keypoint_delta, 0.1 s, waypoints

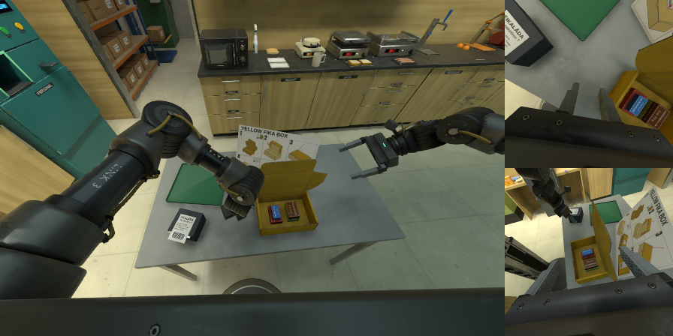R 331 433 386, -83 56 2, -1 -5 100, 110. L -67 640 302, -14 94 30, 90 0 44, 36. Base. Camera 807, 0 77 64, 100 0 0

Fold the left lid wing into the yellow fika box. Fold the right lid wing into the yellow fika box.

R510540520500499524500501476 L492491516519497499513499517 B500500500
